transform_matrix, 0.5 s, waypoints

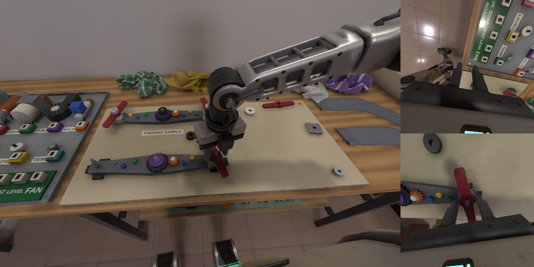R 345 -97 903, 0 0 -100, 17 -99 0, 44. L 301 429 1014, 0 0 -100, 100 -10 0, 24. Base. Head -10 49. Camera 117 -13 1268, 64 -11 -76, -17 -99 0
right matrix: 0.985 0.170 0.004 0.345 0.170 -0.985 0.002 -0.097 0.004 -0.001 -1.000 0.903; gripper: 0.044
left matrix: 0.099 0.995 -0.001 0.301 0.995 -0.099 0.000 0.429 0.000 -0.001 -1.000 1.014; gripper: 0.024
base: 0.000 0.000 0.000
head: -0.169 0.862

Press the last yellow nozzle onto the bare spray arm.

right matrix: 0.987 0.160 0.002 0.345 0.160 -0.987 -0.004 -0.097 0.002 0.004 -1.000 0.948
left matrix: 0.098 0.995 0.004 0.300 0.995 -0.098 0.001 0.429 0.002 0.004 -1.000 1.014
head: -0.168 0.862
